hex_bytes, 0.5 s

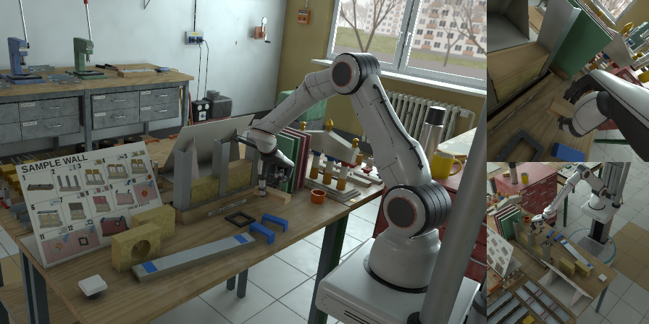R 152 665 1428, -2 100 -3, 55 4 83, 40, tips 21 36 176, 34 97 178, 9 97 177, -14 58 84, -30 58 76. Base. Camera 759, 3 36 93, 100 -9 0

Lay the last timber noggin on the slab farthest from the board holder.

83E69840E82A80A3B4D0F8008008008008008008008008007F98197CD7F980F7D6800800800
